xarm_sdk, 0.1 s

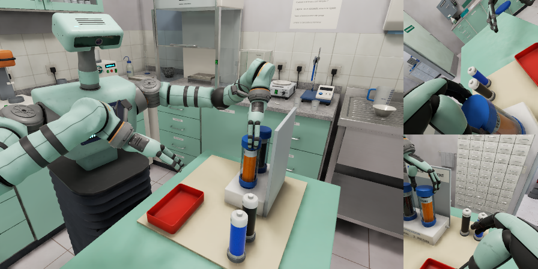R 477 -34 216, -6 60 -80, 100 10 0, 81, tips 13 -10 103, 18 89 104, 3 90 105. L 594 202 222, -1 0 -100, -53 85 0, 50, tips 12 -8 105, 18 -71 105, 3 -70 105. Base. Camera 903 -377 536, -60 68 -42, 75 66 0
right.set_servo_cartesian([477.4, -33.8, 215.7, -179.8, -37.0, 95.6])
right.set_gripper_position(850)
right.move_thumb(12.6, -10.3, 103.3)
right.move_index(17.8, 89.0, 104.3)
right.move_middle(3.4, 89.6, 105.3)
left.set_servo_cartesian([593.9, 201.9, 221.8, 179.7, -0.4, -147.9])
left.set_gripper_position(525)
left.move_thumb(11.5, -8.2, 104.6)
left.move_index(18.3, -70.9, 105.5)
left.move_middle(3.4, -70.3, 105.3)
base.move(0.0, 0.0, 0.0)

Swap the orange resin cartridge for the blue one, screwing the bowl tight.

right.set_servo_cartesian([477.2, -34.0, 215.8, -179.8, -37.0, 95.6])
left.set_servo_cartesian([593.4, 201.0, 222.9, 179.9, -0.2, -125.4])
left.set_gripper_position(368)
left.move_thumb(15.5, -40.2, 97.1)
left.move_index(17.2, -47.5, 101.5)
left.move_middle(3.7, -57.8, 103.1)
base.move(0.0, 0.1, 0.0)
